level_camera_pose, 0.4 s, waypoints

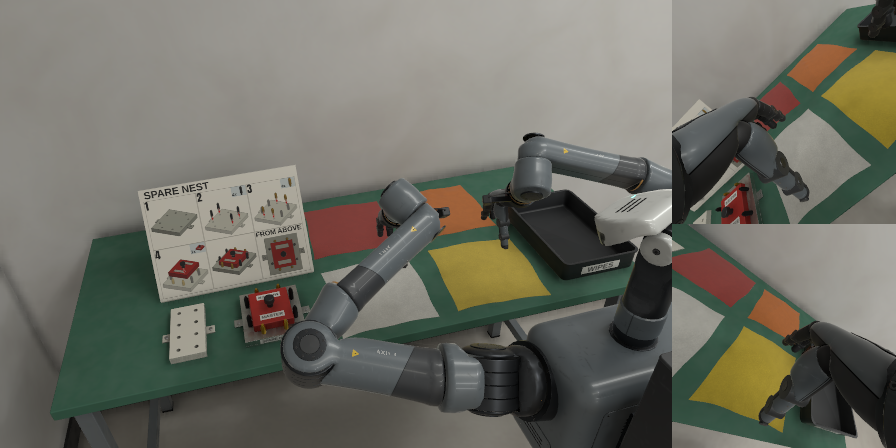R 344 757 1027, 0 100 0, -7 0 100, 96, tips 17 -13 122, 29 106 123, 6 107 125, -18 107 121. L 105 756 973, 0 100 0, 9 0 -100, 96, tips 17 13 122, 29 -106 123, 6 -106 125, -18 -107 121. Base. Camera 1778, -3 58 82, 100 6 0
R586689507500600500493500600096t500500500i500500500m500500500r500500500 L526689493500600500509500400096t500500500i500500500m500500500r500500500 B500500500

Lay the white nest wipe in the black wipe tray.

L527689493 B500500544
